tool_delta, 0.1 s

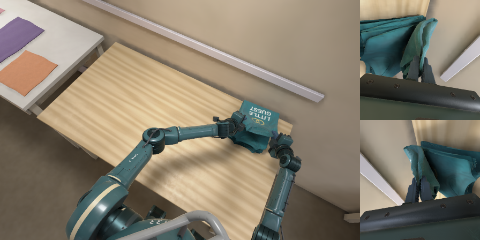R 485 894 396, 10 54 84, -27 82 -50, 7. L 350 897 476, 67 54 51, 27 -82 51, 7. Base. Camera 1844, 3 89 46, 100 -3 0

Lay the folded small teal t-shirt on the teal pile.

R497498502500500500498 L504502500500500500497 B500499500
